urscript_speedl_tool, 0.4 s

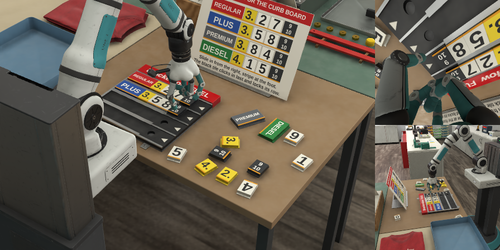R -10 1202 1612, 5 100 -6, 59 2 81, 64, tips 0 -51 146, -20 7 93, 21 28 147, -20 28 147, 13 4 121. Base. Camera 1280, 0 63 78, 100 0 0

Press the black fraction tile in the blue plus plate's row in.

speedl(in_tool([0.047, -0.008, 0.004, 0.07, 0.13, -0.01]), a=5)
rq_move(152)
set_thumb([0.000, 0.000, 0.000])
set_index([0.000, 0.000, 0.000])
set_middle([0.000, 0.000, 0.000])
set_ring([0.000, 0.000, 0.000])
set_little([0.000, 0.000, 0.000])
set_base([0.000, 0.000, 0.000])
